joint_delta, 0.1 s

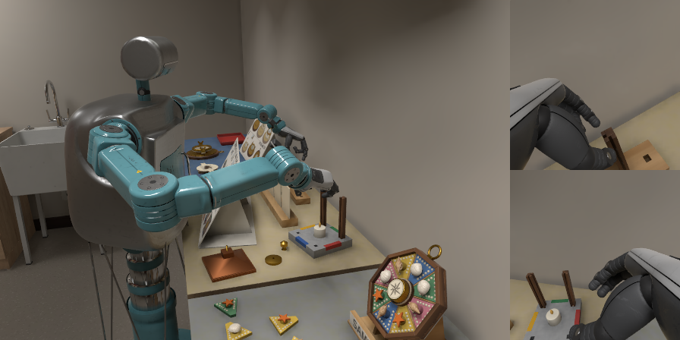R joints 82 52 -72 92 -76 45 -149, 567 -140 252, -18 68 -71, 97 25 -1, 52, tips 16 13 124, 21 80 125, 4 80 125. L joints 65 86 -67 104 77 -40 47, 508 434 171, 11 -36 -93, -95 -30 0, 21, tips 15 -22 124, 15 -71 125, 6 -44 74. Torso joints 304. Base. Camera 566 -1136 648, -14 94 -32, 99 14 -4

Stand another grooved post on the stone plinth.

R500500500500500500500501t500499500i500500500 L483486489502461521535501t500500500i500500500m500500500
